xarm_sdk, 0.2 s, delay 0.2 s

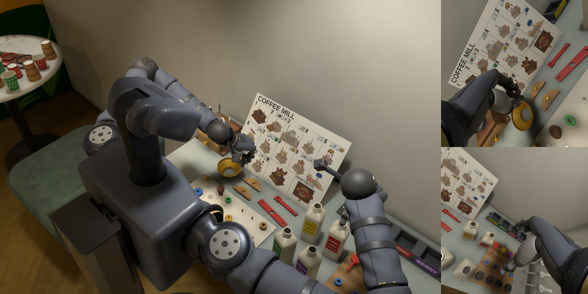R 440 -329 1140, 0 0 -100, 100 0 0, 96, tips 15 -12 123, 21 106 124, 4 106 125, -13 107 122, -28 104 102. L 504 116 951, 6 15 -99, -93 37 0, 6, tips 15 -36 124, 24 -57 125, 6 -57 125, -10 -43 56, -22 -42 51. Base. Camera -221 -497 1939, 51 51 -70, 70 -71 -1
right.set_servo_cartesian([440.4, -329.1, 1139.6, -179.9, -0.1, 90.0])
right.set_gripper_position(850)
right.move_thumb(14.9, -12.0, 123.1)
right.move_index(21.1, 105.6, 124.2)
right.move_middle(3.9, 106.3, 125.3)
right.move_ring(-12.5, 106.7, 121.6)
right.move_little(-28.1, 104.4, 102.2)
left.set_servo_cartesian([503.7, 115.9, 950.7, 179.7, 9.3, -111.8])
left.set_gripper_position(54)
left.move_thumb(15.5, -35.7, 123.9)
left.move_index(23.9, -56.8, 125.2)
left.move_middle(5.9, -56.7, 124.8)
left.move_ring(-9.9, -43.3, 55.8)
left.move_little(-21.7, -41.5, 51.0)
base.move(0.0, 0.0, 0.0)

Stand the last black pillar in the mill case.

right.set_servo_cartesian([440.3, -329.0, 1139.8, -180.0, 0.0, 90.0])
left.set_servo_cartesian([561.2, 197.4, 986.8, 179.5, 9.7, -97.0])
left.set_gripper_position(0)
left.move_thumb(14.8, -44.7, 120.9)
left.move_index(22.7, -52.1, 123.7)
left.move_middle(5.6, -52.4, 122.4)
left.move_ring(-10.0, -43.5, 55.5)
left.move_little(-21.3, -41.5, 51.0)
